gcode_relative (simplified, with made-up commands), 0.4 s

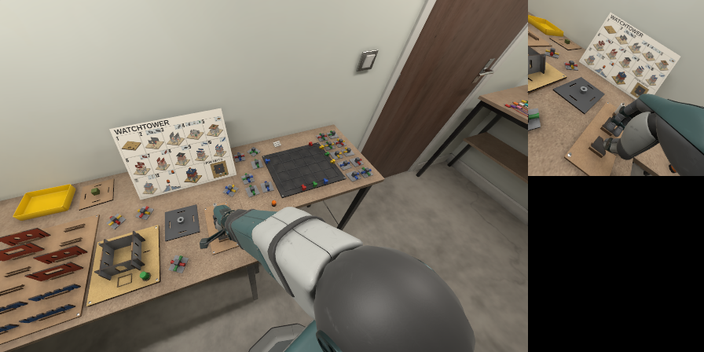R 59 565 89, -20 6 -98, 31 95 0, 13, tips 15 33 124, 24 61 126, 7 61 126. Base. Head 52 50. Camera -13 234 732, 39 51 -77, 79 -61 0

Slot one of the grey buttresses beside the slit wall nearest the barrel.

G91 G1 X0.7 Y0.8 Z-4.5 A-0.3 B-0.3 C0.6 S13.3
